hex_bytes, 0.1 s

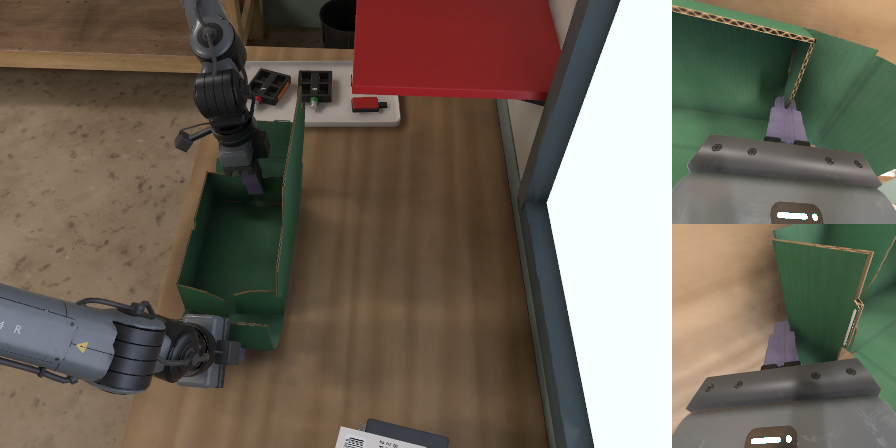R -154 907 494, 27 86 43, 7 -46 88, 0. L -142 887 819, 17 98 -2, 7 0 100, 3. Base. Camera 937, 0 77 64, 100 0 0

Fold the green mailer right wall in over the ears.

7F783F7DA800800800FFF800800800800800800FFF800800800
